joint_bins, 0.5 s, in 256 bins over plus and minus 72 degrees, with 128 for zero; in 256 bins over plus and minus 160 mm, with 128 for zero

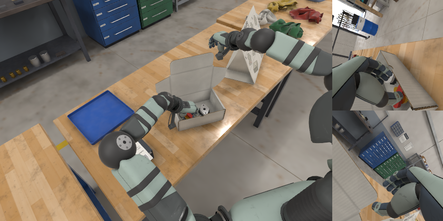R joints 139 11 56 66 48 -7 -35, 674 -81 340, 38 2 -92, 91 13 38, 36, tips 13 15 104, 18 64 105, 3 64 105, -11 64 102. L joints 127 32 48 94 18 -31 -101, 542 77 118, 24 -5 -97, 0 100 -5, 35, tips 12 -16 104, 18 -64 105, 3 -64 105, -11 -64 103. Torso joints 617. Base. Camera 25 268 814, 64 -12 -76, -26 -96 -7

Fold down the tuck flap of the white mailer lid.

119 107 124 101 133 130 137 113 128 128 128 128 128 128 128 128 128 128 128 128 119 126 123 103 120 119 116 113 128 128 128 128 128 128 128 128 128 128 128 128 128 128 128 128
